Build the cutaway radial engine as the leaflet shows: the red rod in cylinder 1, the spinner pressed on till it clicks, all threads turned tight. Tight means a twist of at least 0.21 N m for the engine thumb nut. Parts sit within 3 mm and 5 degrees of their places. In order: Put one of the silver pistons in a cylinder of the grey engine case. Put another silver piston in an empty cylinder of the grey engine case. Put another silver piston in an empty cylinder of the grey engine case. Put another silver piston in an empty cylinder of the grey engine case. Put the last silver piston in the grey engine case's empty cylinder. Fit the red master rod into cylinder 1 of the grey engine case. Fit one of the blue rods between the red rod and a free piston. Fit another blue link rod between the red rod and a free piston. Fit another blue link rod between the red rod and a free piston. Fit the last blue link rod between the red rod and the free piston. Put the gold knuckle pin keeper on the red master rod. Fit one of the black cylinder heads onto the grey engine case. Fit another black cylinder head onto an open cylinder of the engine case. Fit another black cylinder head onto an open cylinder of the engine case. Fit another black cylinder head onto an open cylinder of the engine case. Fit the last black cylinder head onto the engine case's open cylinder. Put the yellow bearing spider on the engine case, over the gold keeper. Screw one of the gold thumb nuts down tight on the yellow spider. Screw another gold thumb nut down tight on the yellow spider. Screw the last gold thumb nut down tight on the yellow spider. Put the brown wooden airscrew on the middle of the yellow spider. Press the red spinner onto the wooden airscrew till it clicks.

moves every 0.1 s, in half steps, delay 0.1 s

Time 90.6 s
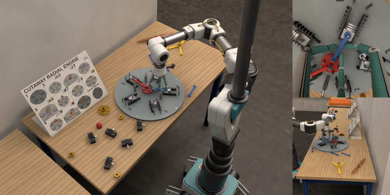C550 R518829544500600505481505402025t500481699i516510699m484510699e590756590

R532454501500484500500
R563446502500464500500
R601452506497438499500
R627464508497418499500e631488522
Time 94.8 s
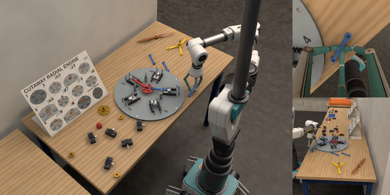C550 R570838548500600500588500453006t500487698i505506698m494506697e647759591

hold
Ri494488496m506488496
R500498496i489491495m511492495
R500488496
R498472496500498500500
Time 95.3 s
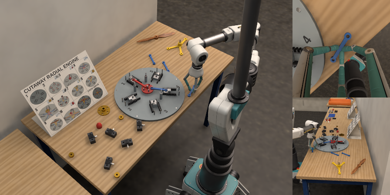C550 R570838548500600500588500453006t500487699i505505698m495506697e647759591

R493440495500494500500
R485414493500488500500e489472504
R466396487500478500500
R442390482502468499500
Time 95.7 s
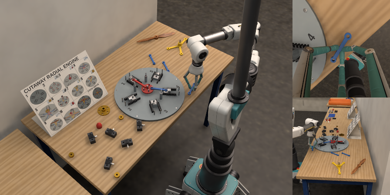C550 R568829548499600500590500456006t500487699i505506698m495506697e644756591

R415398474502458499500
R391414468502454499500m510490495
R372434463500450500500e345472509
R359450459500450500500e343472501
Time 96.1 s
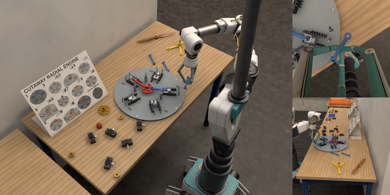C550 R555813544500600500597500477006t500487699i504506698m495506697e623750595

R351466456500448500500
R348482455500448500500m511492495
R347498454501446502500
R351516456499448503500
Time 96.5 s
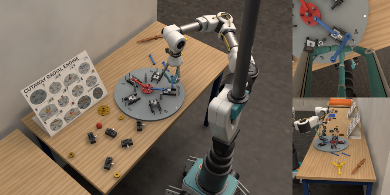C550 R531808538501600500600499506006t500487699i504506698m495506697e596747592

R370542462499452503500
R394566469499460503500
R431576478501472502500
R461572487
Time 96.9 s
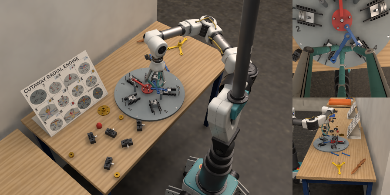C550 R511815532501600499595500531006t500487699i505506698m495506697e579752586

R485548493
R496526497
hold
hold
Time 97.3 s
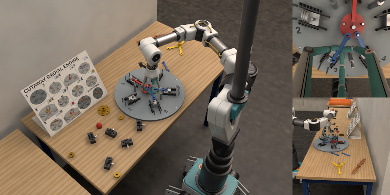C550 R507823531500600500593500536006t500487699i505506698m495506697e577755586

hold
hold
R502502495500500504500
R503506494500500509500e515500506
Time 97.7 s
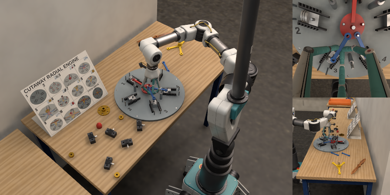C550 R507824532499600500594501535006t500487699i505506698m495506697e578755586

R503514494
R503520496
hold
hold
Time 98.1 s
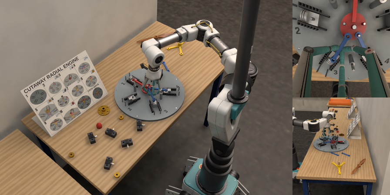C550 R507826531496600500593504535006t500487699i505506698m495506697e579756586

R501502497
hold
hold
hold
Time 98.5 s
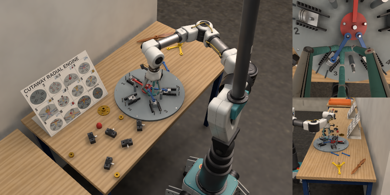C550 R507827531496600500593504535006t500487699i505506698m495506697e580756587

R500506496
R498514496
R498516496
R499512498t500510497i492493496m508493496
Rt500503499i497498499m503498499
